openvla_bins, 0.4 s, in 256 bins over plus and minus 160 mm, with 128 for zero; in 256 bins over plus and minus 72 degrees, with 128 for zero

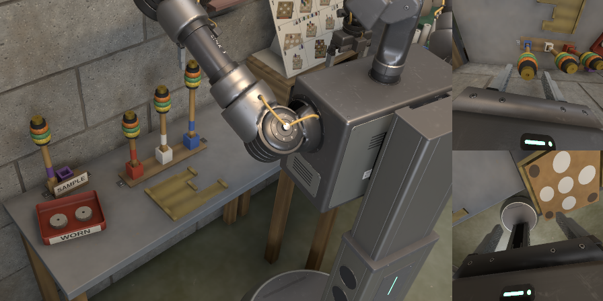R 350 -248 1493, -6 74 68, 87 -29 39, 110. L -96 -255 1448, -7 73 68, -83 33 -44, 61. Base. Camera 1850, 6 -73 -68

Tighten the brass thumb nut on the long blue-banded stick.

128 128 128 128 128 128 255 128 127 127 127 127 128 141 128 128 128
